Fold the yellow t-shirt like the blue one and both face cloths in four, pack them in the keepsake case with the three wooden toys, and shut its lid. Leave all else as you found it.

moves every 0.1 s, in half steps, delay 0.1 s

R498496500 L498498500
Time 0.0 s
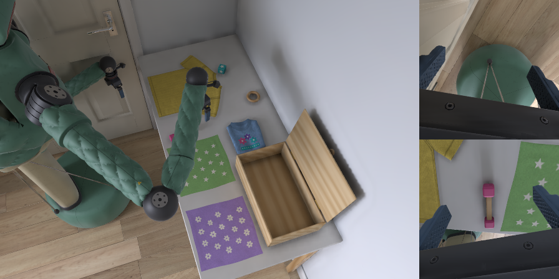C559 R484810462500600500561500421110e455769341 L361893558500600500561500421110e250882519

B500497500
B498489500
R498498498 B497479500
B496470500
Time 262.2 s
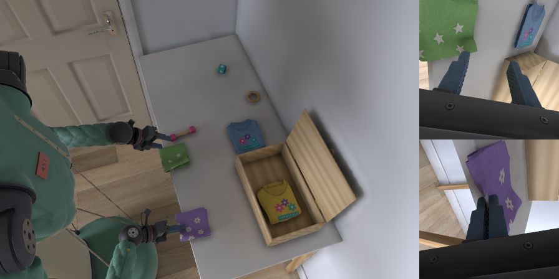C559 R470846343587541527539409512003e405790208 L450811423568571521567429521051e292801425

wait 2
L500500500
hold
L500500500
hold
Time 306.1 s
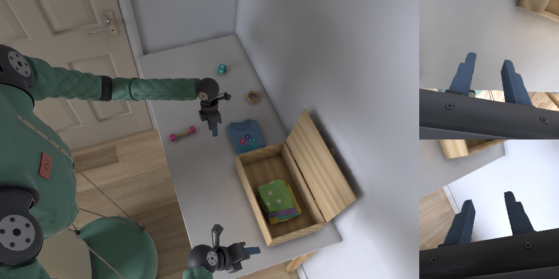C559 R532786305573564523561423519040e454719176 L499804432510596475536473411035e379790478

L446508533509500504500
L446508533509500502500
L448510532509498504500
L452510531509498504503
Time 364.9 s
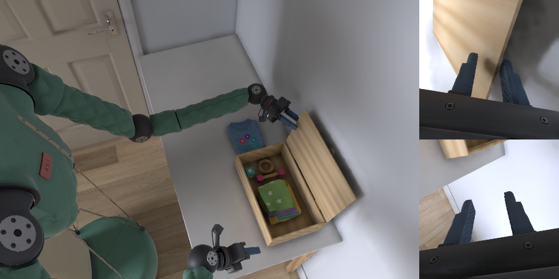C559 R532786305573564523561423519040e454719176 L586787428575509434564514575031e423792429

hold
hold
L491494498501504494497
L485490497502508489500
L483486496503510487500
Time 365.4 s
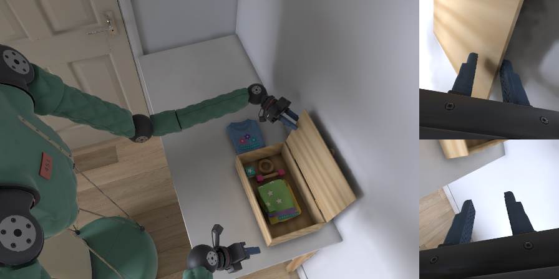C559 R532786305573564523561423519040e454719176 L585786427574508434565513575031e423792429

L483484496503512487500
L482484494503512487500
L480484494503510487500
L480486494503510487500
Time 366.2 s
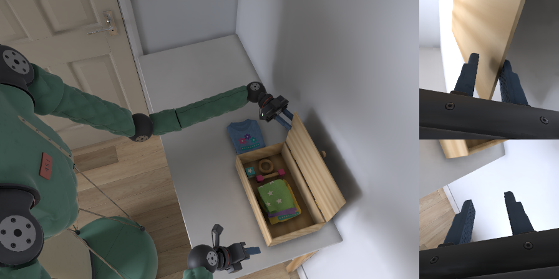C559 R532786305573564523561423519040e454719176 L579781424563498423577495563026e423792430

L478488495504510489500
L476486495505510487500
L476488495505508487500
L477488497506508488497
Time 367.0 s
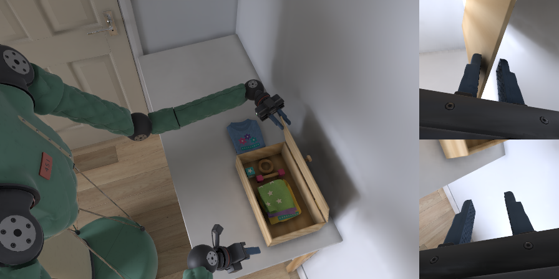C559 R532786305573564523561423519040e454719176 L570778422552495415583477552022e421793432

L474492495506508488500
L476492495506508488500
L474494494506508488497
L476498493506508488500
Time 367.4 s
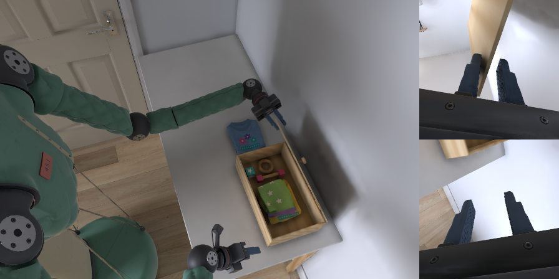C559 R532786305573564523561423519040e454719176 L565777420545494411583466545022e419794433

L476502493506510488500
L476504495508510488500
L478506495508508488500
L479506497508506490500
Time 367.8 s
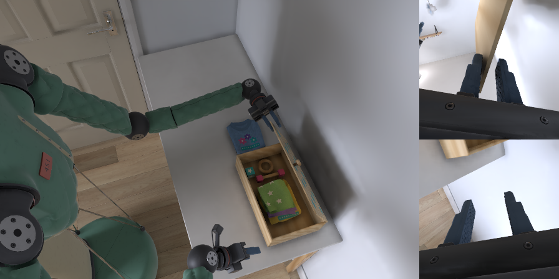C559 R532786305573564523561423519040e454719176 L560778418539495408582457537019e418794434

L479506497506508490500
L485502499505506493500
hold
hold
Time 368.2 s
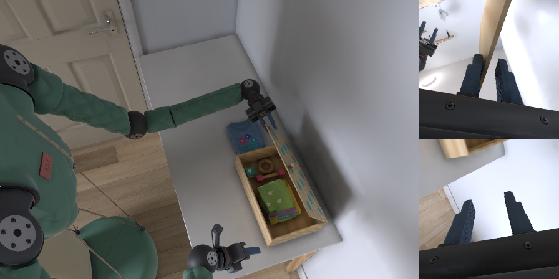C559 R532786305573564523561423519040e454719176 L557779417534497406581450531019e416795435

hold
L488502501508508492503
L479508499517518484504
L477510497517516484500
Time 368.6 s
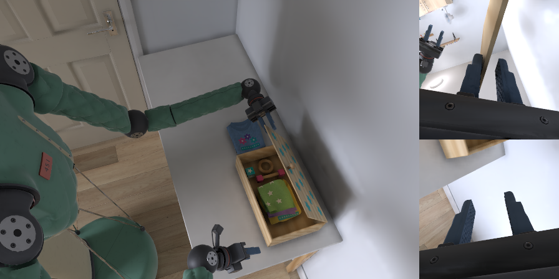C559 R532786305573564523561423519040e454719176 L555780417530501405580445525019e417794436

L478512495513512487500
L476512495511510487500
L478510495511510487503
L478512495511510487500
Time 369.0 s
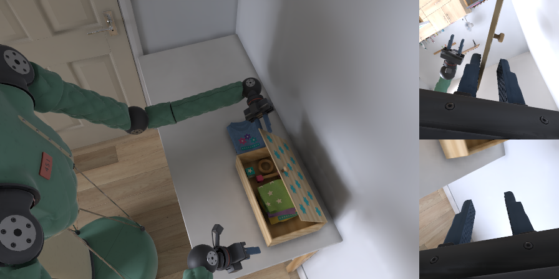C559 R532786305573564523561423519040e454719176 L551784416521508403575435511027e417793440

L480514494511508487500
L478516495512508489500
L478516495514508489503
L481516496513508487500
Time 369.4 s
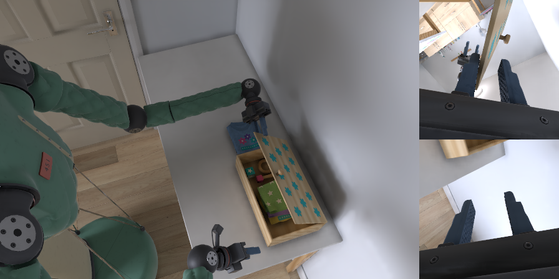C559 R532786305573564523561423519040e454719176 L547787414516516402569428500030e415793442

L481516496511508487500
L480516494514508489500
L483516496514506489503
L483516496513506487500
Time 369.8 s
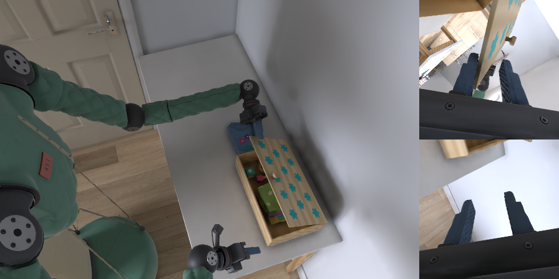C559 R532786305573564523561423519040e454719176 L543791413512524404562422488033e413794444

L483518496513508487500
L485518497514506489500
L485520497514506489503
L485520495514506489500
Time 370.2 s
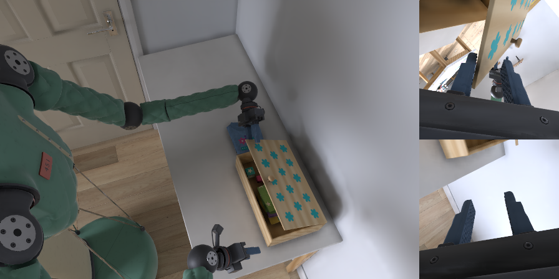C559 R532786305573564523561423519040e454719176 L540796412510533406554419477036e410794446

L487518497514506489500
L487518497514504489500
L487520499516504488503
L487522499516504488500
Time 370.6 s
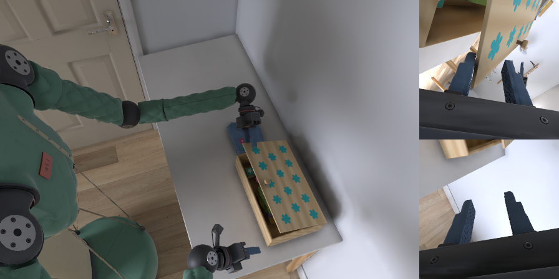C559 R532786305573564523561423519040e454719176 L538801411510543410545418466039e407795448

L487518499514504489500
L489520498516504488500
L490520500516502488503
L492518500512502489500
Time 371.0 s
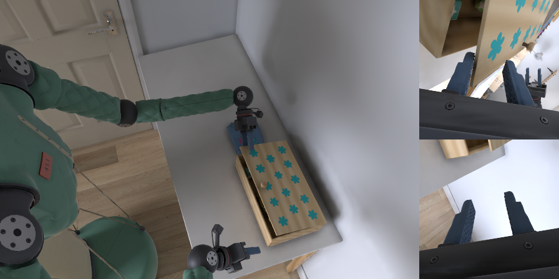C559 R532786305573564523561423519040e454719176 L536806410512552415537419455042e404796450

L492518500510502490500
L494514499506500490500
L494512501504500491500
L494508501502500491500
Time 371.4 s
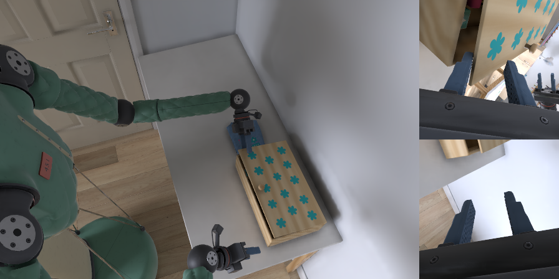C559 R532786305573564523561423519040e454719176 L535811410515557419530419449042e401797451

L494506501503500493500
L494508501503500493500
L496506501501500494500
L496504501501500496500
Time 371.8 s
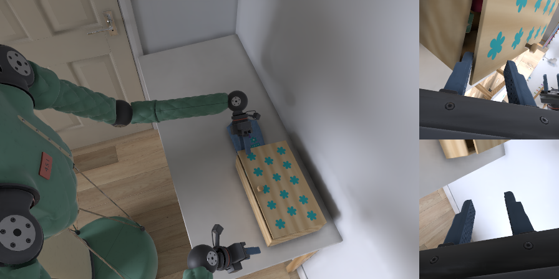C559 R532786305573564523561423519040e454719176 L534813410518558420526419447042e399798451

L497502503
L497500505500500498500
L495498507
L496498509
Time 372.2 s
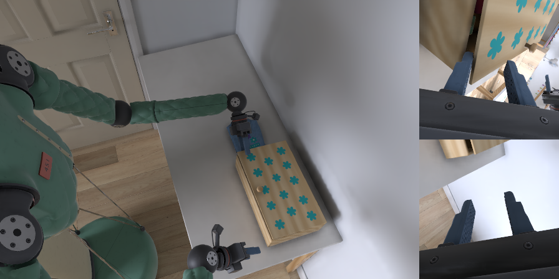C559 R532786305573564523561423519040e454719176 L534814411519557420524419447042e398798451

L496500509
L496500509
L495500507
L495500507
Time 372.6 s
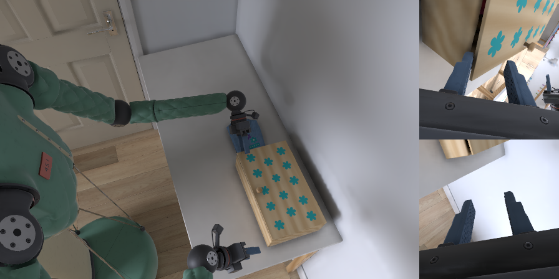C559 R532786305573564523561423519040e454719176 L533815412519557420524419447042e397798452

L494500508
L494498510
L496498509
L496500509
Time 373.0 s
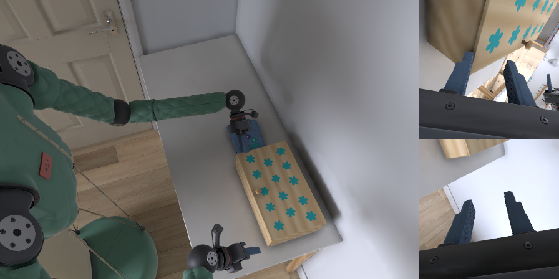C559 R532786305573564523561423519040e454719176 L533815414519557420524419447042e396798453

L496498509
L494494512
L493492514
hold
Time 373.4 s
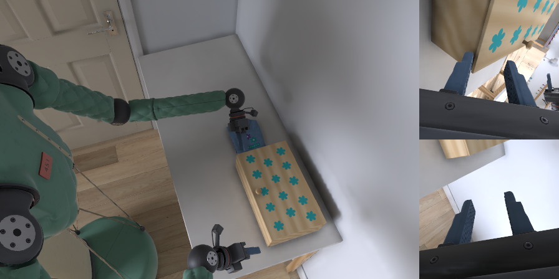C559 R532786305573564523561423519040e454719176 L532815416519557420524419447042e396798454

hold
hold
R496496499500500500505 L497494505500498500500
R494496499500500500510 L494490512502494500500
R494496499 L491486516504492499500
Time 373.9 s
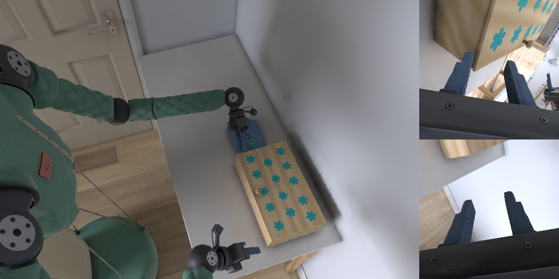C559 R532786305573564523561423518040e453719176 L532815417519557420525419447042e395798454

R492496500500500500507 L487484517502492500500
R491494498 L486484520502490502500
R491494498500500500504 L484486522504490501503
R491496498 L481482523504488499500
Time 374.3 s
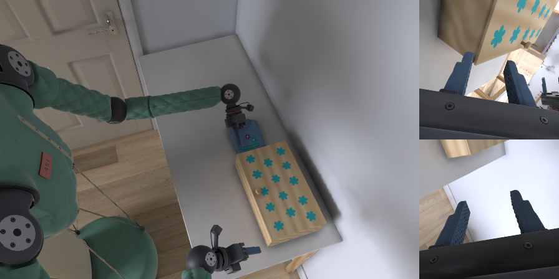C559 R531786304573564523562423518055e453719175 L530812420524559423529420447042e391798456

R491496498500500500506 L479482523504488499510
R491496498 L473482527504488501500
R491494496498500500504 L470478531504488501506
R491494496 L466478530504486499500
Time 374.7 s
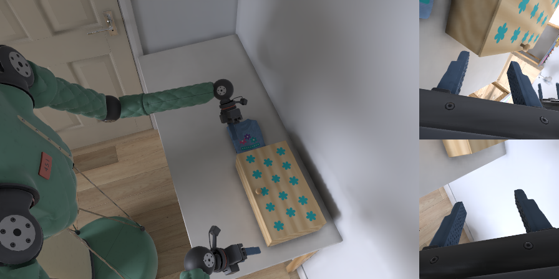C559 R530786303573564523562423518065e452718175 L526809426531562428533422447052e385799459

R491496498500500498506 L463480529504486499507
R491496498 L458480534504486499500
R491494496500500500504 L454480535504486501506
R491494496 L450480534504486501500
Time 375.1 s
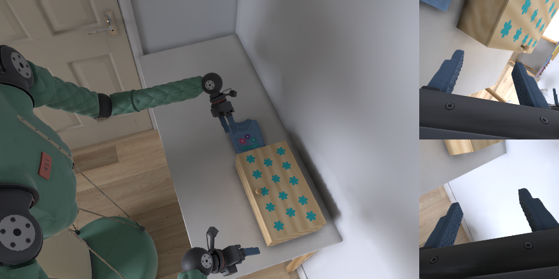C559 R528785302573564523561423519075e451717174 L518805432538564434539424448065e374800462

R489496498500500500506 L449478536504488499507
R489496498 L443478537504488499500
R491494498500500500504 L441478538504486501506
R491494496 L440480536502486502500
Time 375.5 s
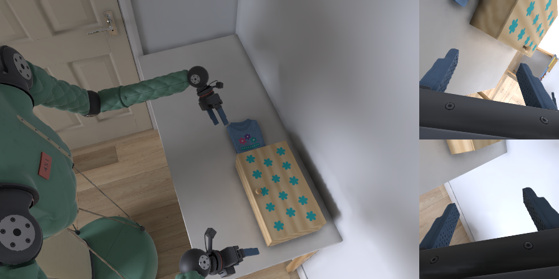C559 R526785302573564523561423519085e450716173 L507800440545567440544425450078e361800466

R491496496500500500506 L440480536504488499506
R491496496 L436482537504488499500
R491496498500500500504 L436482535504488501507
R493496497 L438482534502490502500e446496504
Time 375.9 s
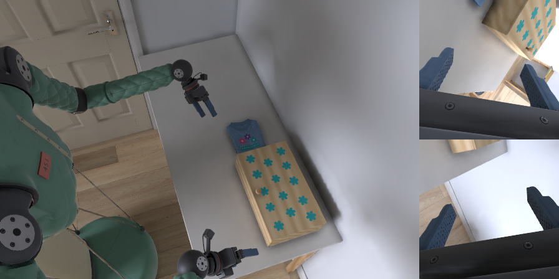C559 R525784301573564523562423519095e449714172 L494796448550568447549427453090e347799470

R493496497500500500506 L442484533502490500506
R494496499 L441484532504490499500
R492496500500500498504 L445486529504490501507
R492496500 L450488525502492502500
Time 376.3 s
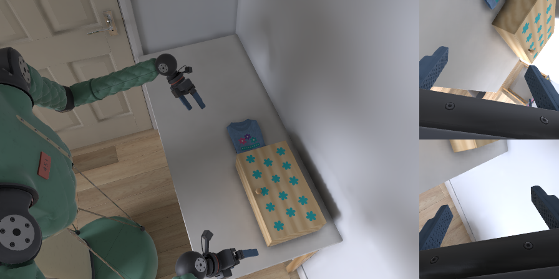C559 R524784300573564523562424519105e449714171 L483793454554570452553428455103e333797471

R494496499 L458488522502494500500
L474494514
hold
hold
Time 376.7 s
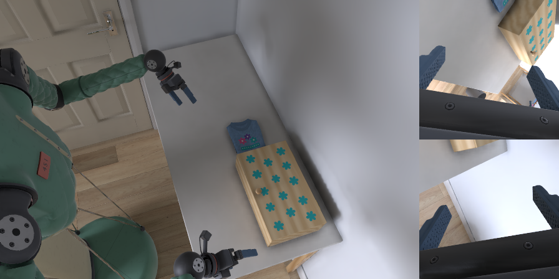C559 R523784299573564523561423519109e448713171 L473791459556571457555429456110e324795471

hold
hold
hold
L496496501
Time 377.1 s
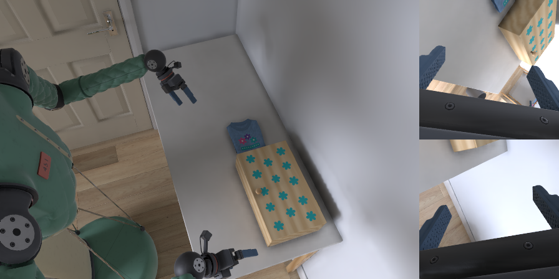C559 R523784300573564523561423519109e448713171 L473791459556571457556429456110e324795471

R494496499
hold
hold
hold
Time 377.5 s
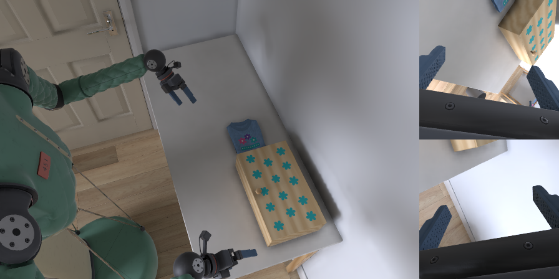C559 R523784299573564523561423519109e448713171 L473791459556571457556429456110e324795471

R498496502
hold
hold
hold
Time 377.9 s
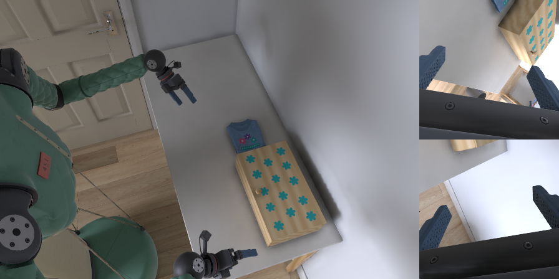C559 R523784299573564523561423519109e448713171 L473791459556571457556429456110e324795471

hold
hold
hold
hold
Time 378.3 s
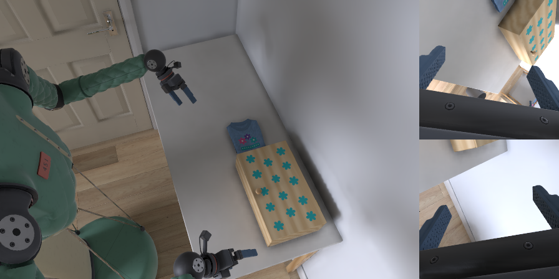C559 R523784299573564523561423519109e448713171 L473791459556571457556429456110e324795471

done
